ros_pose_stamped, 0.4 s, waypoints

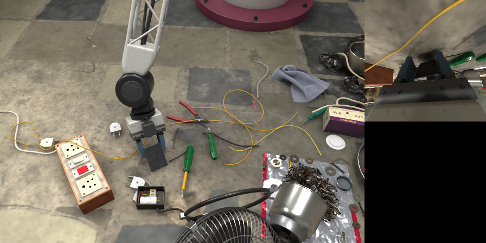R 426 -910 29, 45 -13 -88, 29 96 0, 50. Camera 880 -1168 746, -50 41 -76, 64 77 -1
pose: {position: {x: 0.4257, y: -0.9103, z: 0.0294}, orientation: {x: 0.142, y: 0.960, z: -0.034, w: 0.238}}
gripper: {position: 0.0496}

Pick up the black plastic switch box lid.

pose: {position: {x: 0.4256, y: -0.9105, z: 0.0293}, orientation: {x: 0.143, y: 0.961, z: -0.034, w: 0.237}}
gripper: {position: 0.0614}
